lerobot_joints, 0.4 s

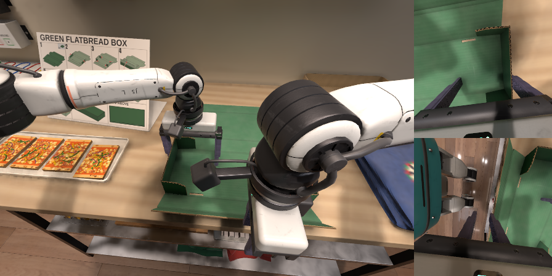R joints 100 26 -89 131 -79 88 15, 268 -63 95, -2 0 -100, 100 -1 -2, 38. L joints 90 22 -96 86 -90 83 -116, 496 78 14, 1 -1 -100, 0 100 -1, 127. Torso joints 335. Base. Head 5 45. Camera 148 7 457, 71 6 -71, 9 -100 0
{"right_j1.pos": 99.9, "right_j2.pos": 25.8, "right_j3.pos": -89.0, "right_j4.pos": 130.9, "right_j5.pos": -78.7, "right_j6.pos": 87.9, "right_j7.pos": 15.4, "right_grip.pos": 29, "left_j1.pos": 89.7, "left_j2.pos": 22.1, "left_j3.pos": -96.4, "left_j4.pos": 85.8, "left_j5.pos": -90.1, "left_j6.pos": 82.6, "left_j7.pos": -116.5, "left_grip.pos": 99, "t1.pos": 334.8, "forward.pos": 0.0, "left.pos": 0.0, "turn_left.pos": 0.0, "pan.pos": 5.0, "tilt.pos": 45.1}

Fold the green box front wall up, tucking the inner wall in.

{"right_j1.pos": 101.6, "right_j2.pos": 27.2, "right_j3.pos": -88.6, "right_j4.pos": 120.1, "right_j5.pos": -77.4, "right_j6.pos": 90.3, "right_j7.pos": 3.7, "right_grip.pos": 31, "left_j1.pos": 89.3, "left_j2.pos": 20.6, "left_j3.pos": -97.6, "left_j4.pos": 84.7, "left_j5.pos": -90.6, "left_j6.pos": 83.4, "left_j7.pos": -116.2, "left_grip.pos": 100, "t1.pos": 334.7, "forward.pos": 0.0, "left.pos": -0.1, "turn_left.pos": 0.0, "pan.pos": 5.1, "tilt.pos": 45.1}
